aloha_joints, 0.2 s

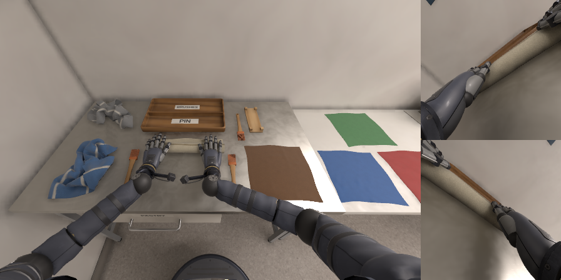R joints 31 13 -71 85 -36 -64 85, 573 9 838, 53 0 -85, 85 0 53, 28, tips 55 105 73, 27 144 97, 4 153 102, -18 145 97, -40 123 85. L joints 11 37 -39 97 -29 -37 74, 580 227 840, 53 -1 -85, -85 -1 -53, 28, tips 56 -104 73, 27 -141 100, 5 -153 102, -18 -145 97, -40 -122 86. Torso joints 769. Base. Head 0 49. Camera 125 0 1478, 66 0 -75, 0 -100 0
[0.185, 0.640, -0.681, 1.700, -0.499, -0.647, 1.287, 0.29, 0.056, -0.104, 0.073, 0.027, -0.141, 0.100, 0.005, -0.153, 0.102, -0.018, -0.145, 0.097, -0.040, -0.122, 0.086, 0.534, 0.222, -1.239, 1.483, -0.622, -1.124, 1.492, 0.29, 0.055, 0.105, 0.073, 0.027, 0.144, 0.097, 0.004, 0.153, 0.102, -0.018, 0.145, 0.097, -0.040, 0.123, 0.085, 0.769, 0.000, 0.000, 0.000, 0.000, 0.849]

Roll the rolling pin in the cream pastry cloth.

[0.232, 0.625, -0.699, 1.651, -0.461, -0.645, 1.256, 0.32, 0.057, -0.102, 0.077, 0.027, -0.141, 0.099, 0.005, -0.153, 0.102, -0.018, -0.145, 0.097, -0.040, -0.122, 0.086, 0.553, 0.206, -1.228, 1.435, -0.598, -1.100, 1.481, 0.31, 0.056, 0.103, 0.076, 0.027, 0.143, 0.097, 0.004, 0.153, 0.102, -0.017, 0.145, 0.098, -0.040, 0.123, 0.085, 0.768, 0.000, 0.000, 0.000, 0.000, 0.848]
